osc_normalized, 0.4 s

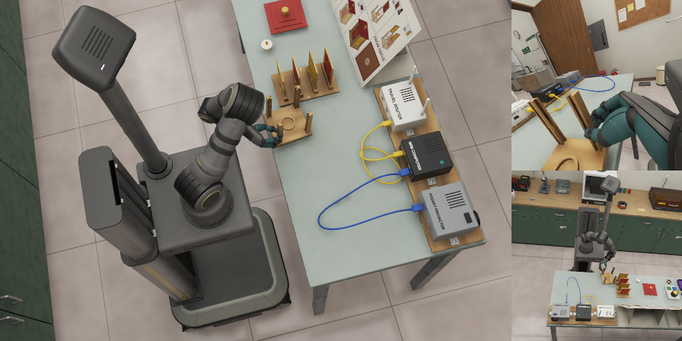R 311 168 79, 86 8 -50, 8 -100 -3, 8, tips 12 28 104, 19 49 105, 6 49 105. Base. Camera 193 -569 1705, 1 37 -93, 97 -24 -8

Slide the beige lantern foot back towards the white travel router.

[0.244, -0.031, -0.003, 0.012, -0.004, -0.014, 1.00, 0.000, 0.000, 0.000, 0.000, 0.000, 0.000, 0.000, 0.000, 0.000, 0.000, 0.000, 0.000]
